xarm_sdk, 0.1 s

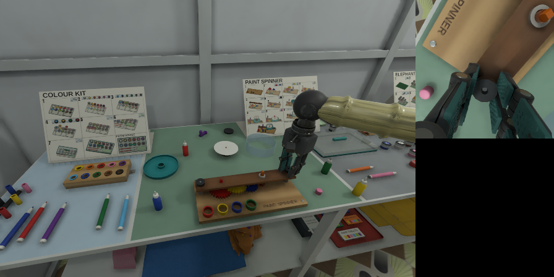R 538 -400 879, 0 0 -100, 95 30 0, 26. Base. Camera 137 -20 1305, 82 -18 -54, -21 -98 0
arm.set_servo_cartesian([538.3, -400.3, 878.6, 179.9, -0.1, 107.6])
arm.set_gripper_position(194)
base.move(0.0, 0.0, 0.0)

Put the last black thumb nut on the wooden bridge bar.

arm.set_servo_cartesian([538.5, -400.0, 877.4, 179.9, -0.1, 85.1])
arm.set_gripper_position(0)
